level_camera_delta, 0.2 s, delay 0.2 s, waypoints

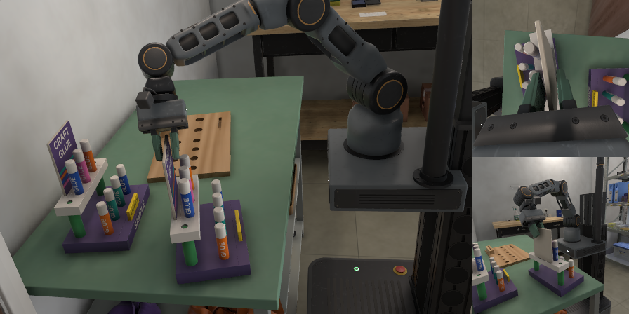R -184 446 821, 5 83 -56, -100 0 -9, 21. Base. Camera 678, -5 49 87, 100 10 0

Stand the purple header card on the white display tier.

R500481507500501499500 B500500500
